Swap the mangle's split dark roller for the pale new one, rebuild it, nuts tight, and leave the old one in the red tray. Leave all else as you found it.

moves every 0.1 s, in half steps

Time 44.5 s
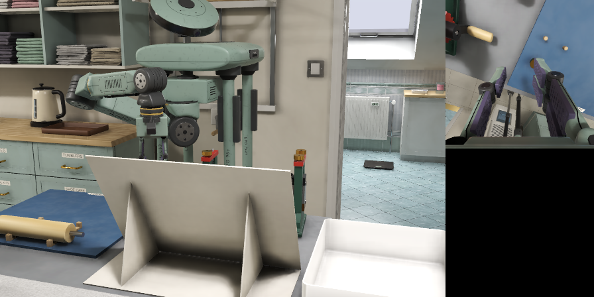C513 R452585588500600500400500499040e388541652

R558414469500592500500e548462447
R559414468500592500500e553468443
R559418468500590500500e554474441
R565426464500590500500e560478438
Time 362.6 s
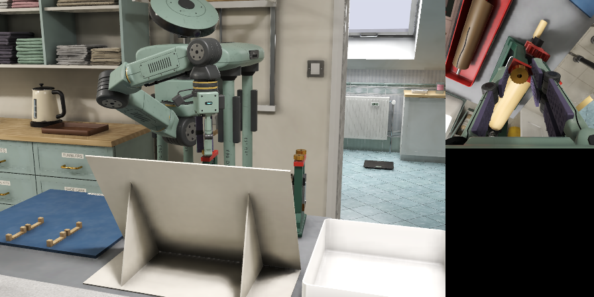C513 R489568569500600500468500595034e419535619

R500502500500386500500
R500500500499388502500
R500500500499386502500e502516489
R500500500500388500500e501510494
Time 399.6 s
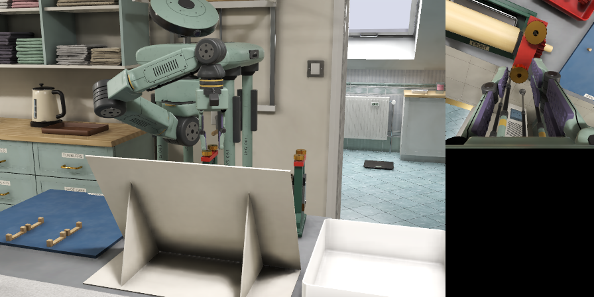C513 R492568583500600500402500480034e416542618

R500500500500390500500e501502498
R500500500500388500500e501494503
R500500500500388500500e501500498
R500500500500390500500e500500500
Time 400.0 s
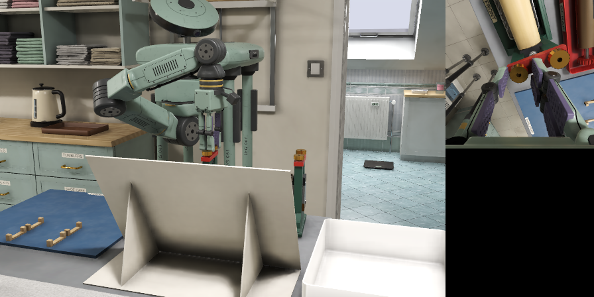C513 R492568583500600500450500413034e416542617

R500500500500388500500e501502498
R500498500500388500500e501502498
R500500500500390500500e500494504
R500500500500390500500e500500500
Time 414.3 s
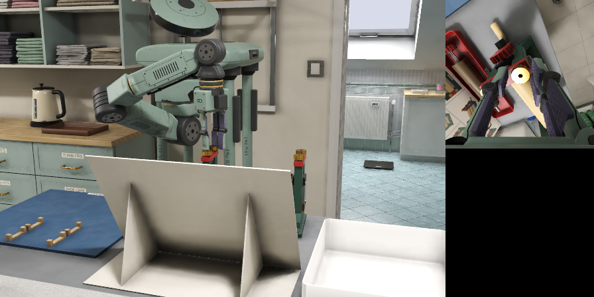C513 R492569583500600500572500569034e417545615

R500500500500500500488
R500500500
hold
hold
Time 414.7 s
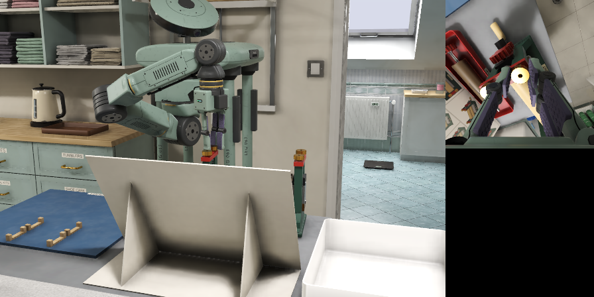C513 R492569583500600500572500569025e417545615

R500500500500512500495
R500500500500550500500
R500500500500588500500
R500500500500602500500
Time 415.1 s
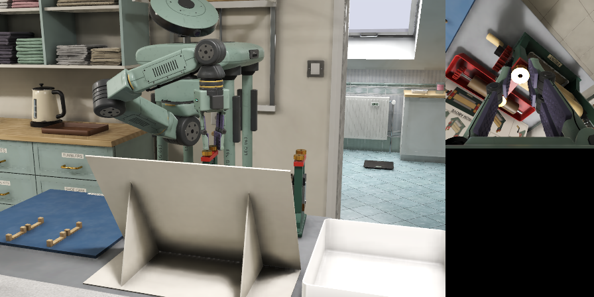C513 R492569583500600500595500530024e416542618

R500500500500606500500
R499500497500606500500
R499500497500604500500e500476516
R499500497500606500500e500490507
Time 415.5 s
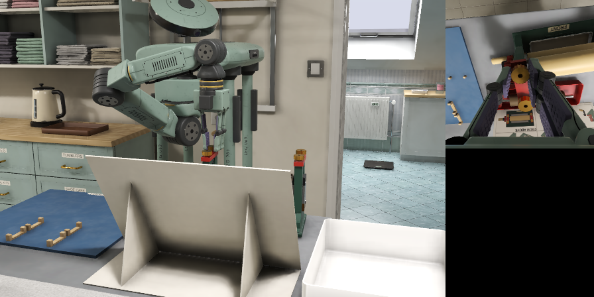C513 R492569583500600500588500452024e415534623

R499500497500604500500e501496503
R499500497499608502500e500500500
R499500497499608502500e501502498
R497500498500604500500e500502500
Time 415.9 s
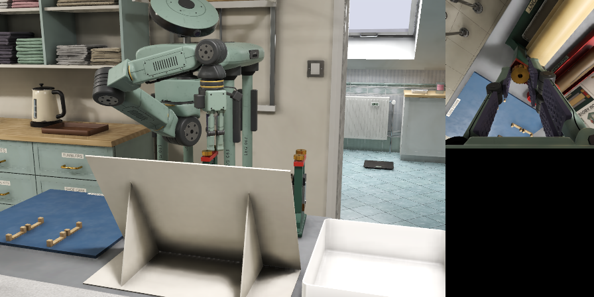C513 R493569583500600500526500403024e415534623

R497500498500604500500e499504497
R497500498500606500500e499496502
R497500498500606500500e500498500
R497500498502604501500e500508496
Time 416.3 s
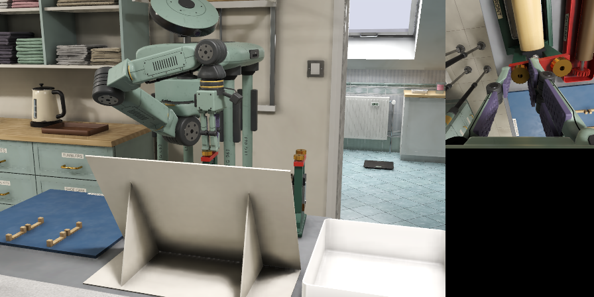C513 R493569583500600500448500414024e415533623

R497500498502606501500e500500500
R496500500500608500500e500502500
R496500500500608500500e499500502
R496500500502604501500e501496503
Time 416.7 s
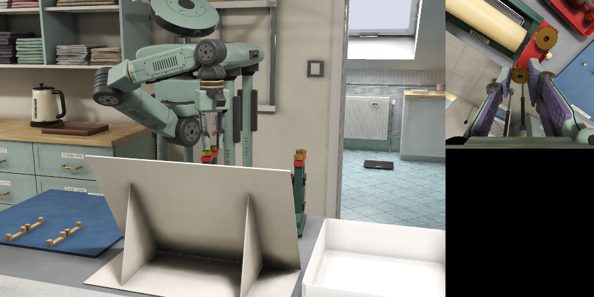C513 R493569583500600500402500479024e415534623

R497500501502604501500e501500498
R497500501500604500500e499504497
R497500501500602500500e499504497
R497500501502586501500
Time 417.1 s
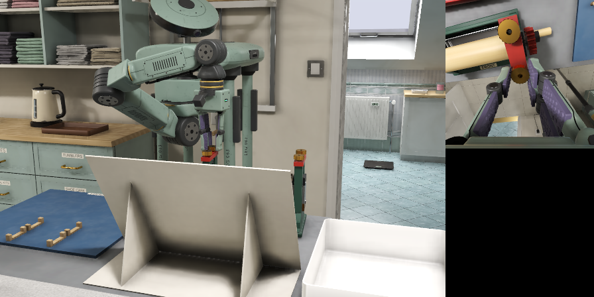C513 R493569583500600500415500553024e415534623

R497500501500570500500e500500500
R497500501500562500500e499508495
R497500501502560501500e500500500
R499500502500562500500e500506496
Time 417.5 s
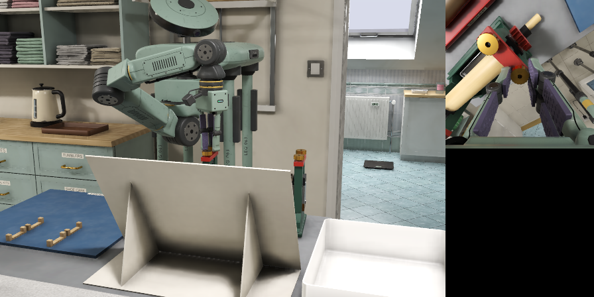C513 R492569583500600500449500586025e415533623

R500500500500556500500
R500500500500534500500
hold
hold
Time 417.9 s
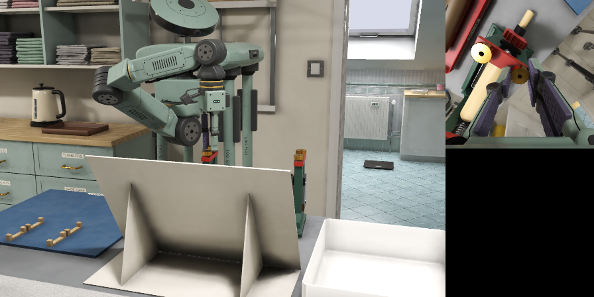C513 R492569583500600500467500594025e415533623

R500500500500502500511
hold
hold
hold
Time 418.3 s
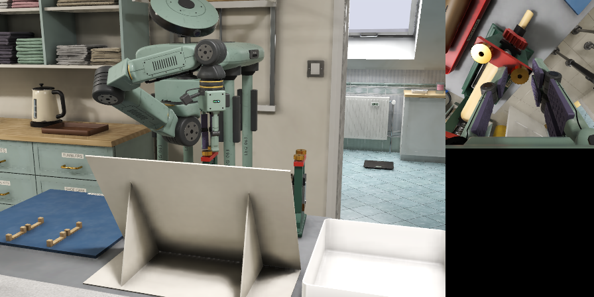C513 R492569583500600500467500595036e415533624

hold
R500490500
R502476501500500500540
R508460510500490500540e514490497
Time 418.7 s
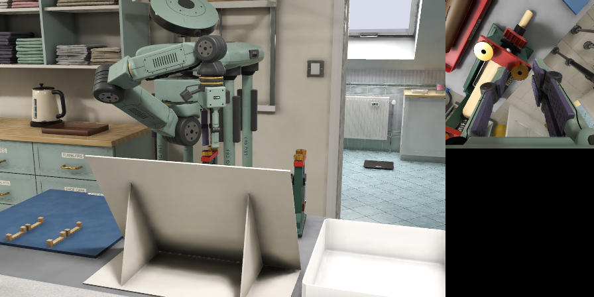C513 R492565583500600500467500594039e416532624

R519448523500476500540e520490493
R537454540500450500540e526494488
R553472559500420500540e531506475
R559488570500404500540e536518463
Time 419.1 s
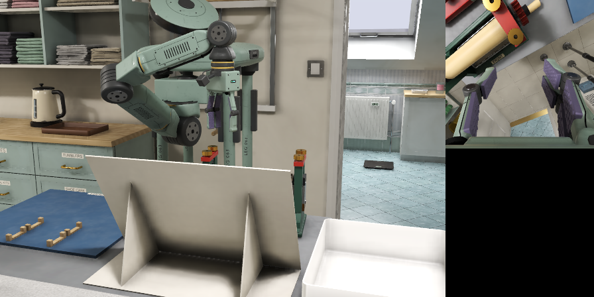C513 R502557594500600499427501568072e421531621

R562498572502400501533e543524458
R558502567502408501500e549522461
R552500561500418500500e549520464
R535500539500444500500
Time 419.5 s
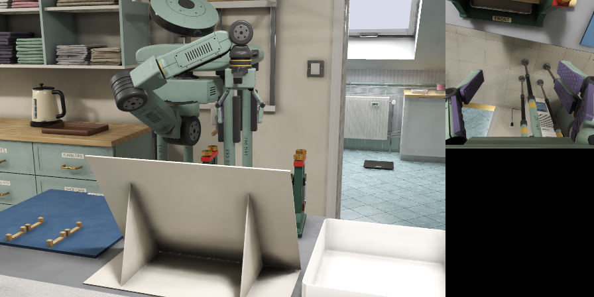C513 R513557608500600499400500509100e432536612

R512500514502478501500
R501500503503496499500
hold
hold
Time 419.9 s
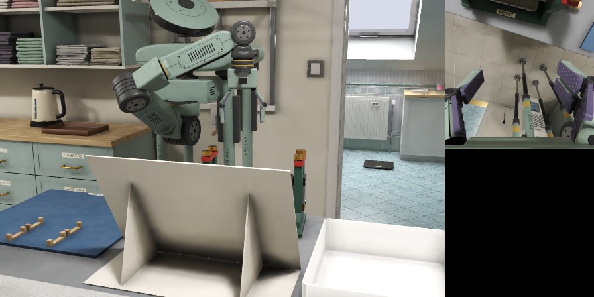C513 R514557609500600500400500504100e434537611

hold
hold
hold
hold
